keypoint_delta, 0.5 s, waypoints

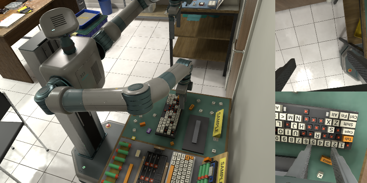R 133 917 798, 1 100 0, 37 0 93, 47. L 144 703 1206, 0 100 0, -38 0 -93, 128. Base. Camera 972, -9 70 71, 99 13 0

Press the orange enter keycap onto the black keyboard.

R547529508501500491535499482 L501501501500500499499500499 B500500500
